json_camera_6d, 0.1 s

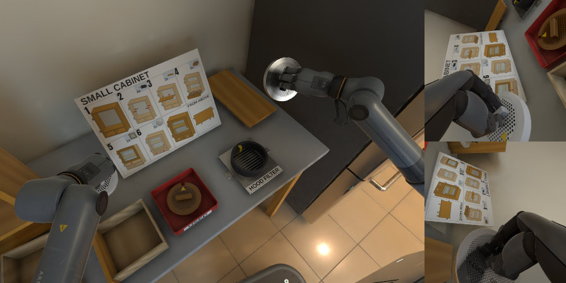R 235 -184 743, -35 -31 88, -90 -15 -41, 7, tips 18 35 123, 25 59 125, 6 58 125, -13 57 121. L -304 100 631, -43 29 86, -53 68 -50, 6, tips 16 -35 123, 24 -57 125, 6 -58 125, -13 -55 120. Base. Camera 745, -1 -57 -82
{"right": {"position": [0.235, -0.184, 0.743], "rotation": [-0.258, 0.938, 0.230, -0.902, -0.149, -0.406], "gripper": 0.007, "thumb": [0.018, 0.035, 0.123], "index": [0.025, 0.059, 0.125], "middle": [0.006, 0.058, 0.125], "ring": [-0.013, 0.057, 0.121]}, "left": {"position": [-0.304, 0.100, 0.631], "rotation": [0.729, 0.671, 0.136, -0.534, 0.682, -0.500], "gripper": 0.006, "thumb": [0.016, -0.035, 0.123], "index": [0.024, -0.057, 0.125], "middle": [0.006, -0.058, 0.125], "ring": [-0.013, -0.055, 0.120]}, "base": [0.000, 0.000, 0.000]}

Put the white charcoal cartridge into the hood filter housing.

{"right": {"position": [0.235, -0.184, 0.743], "rotation": [-0.258, 0.938, 0.231, -0.902, -0.149, -0.406], "gripper": 0.000, "thumb": [0.024, 0.079, 0.096], "index": [0.022, 0.029, 0.108], "middle": [0.006, 0.040, 0.115], "ring": [-0.013, 0.051, 0.118]}, "left": {"position": [-0.264, 0.103, 0.609], "rotation": [0.478, 0.861, 0.173, -0.727, 0.498, -0.473], "gripper": 0.000, "thumb": [0.021, -0.065, 0.109], "index": [0.022, -0.037, 0.117], "middle": [0.006, -0.048, 0.120], "ring": [-0.014, -0.053, 0.119]}, "base": [0.000, 0.000, 0.000]}
